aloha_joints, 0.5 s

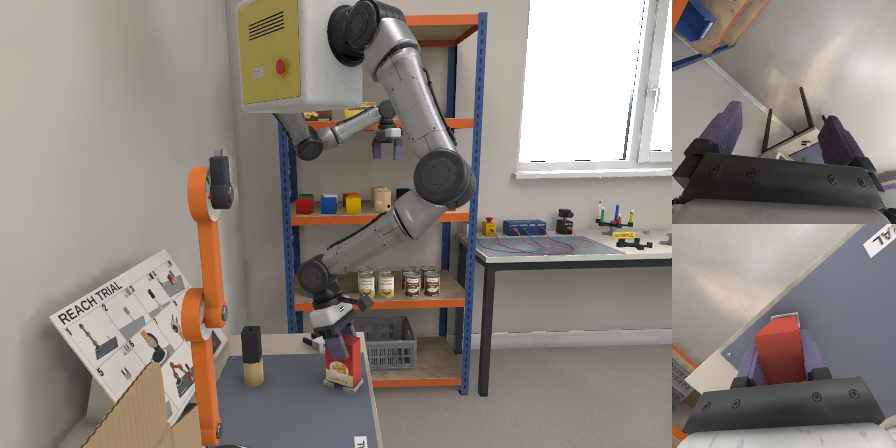R joints -3 38 -115 90 -17 -77 11, -114 -289 86, 12 -33 -94, -94 -34 0, 38. L joints 41 22 -36 95 43 -115 39, 542 187 455, 0 0 -100, 0 -100 0, 94. Torso joints 673. Base. Camera -658 -903 536, 64 74 -21, 76 -65 -2
[0.719, 0.392, -0.621, 1.652, 0.749, -2.008, 0.676, 1.00, -0.051, 0.667, -2.004, 1.567, -0.300, -1.351, 0.184, 0.40, 0.673, 0.000, 0.000, 0.000]

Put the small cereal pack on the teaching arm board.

[0.719, 0.393, -0.621, 1.652, 0.749, -2.008, 0.676, 1.00, -0.054, 0.650, -1.997, 1.524, -0.296, -1.324, 0.188, 0.34, 0.673, 0.000, 0.000, 0.000]
